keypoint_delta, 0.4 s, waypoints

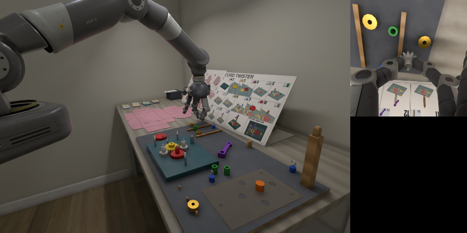R 107 298 883, 0 100 1, -47 -1 88, 11, tips 0 -19 176, 30 109 170, 0 15 178, -30 109 170. Base. Camera 374, -2 32 95, 100 8 0

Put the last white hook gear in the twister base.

R445472428499499510501500485t500506498i500499500m500491497r500499500 B500500500
